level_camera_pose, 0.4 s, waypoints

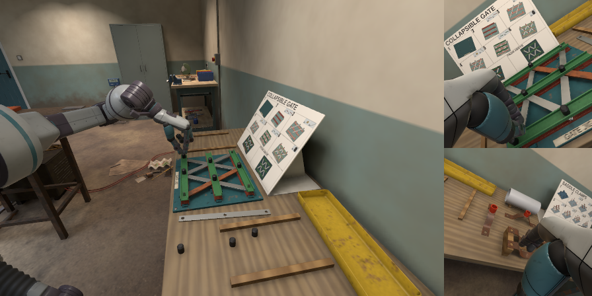R -190 253 56, 0 100 0, 99 0 -17, 119, tips 21 -14 152, 30 130 154, 6 130 155. L -166 343 707, 7 100 2, -98 8 -17, 0, tips 21 -50 154, 25 -67 155, 9 -54 92. Camera 424, -1 43 90, 100 2 0
R453563264500600500599500483119t500500500i500500500m500500500 L458586427507600502402508483000t500500500i500500500m500500500

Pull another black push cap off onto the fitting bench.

R452563264 L457589436507600502402508483014t500516500i498485500m500500501
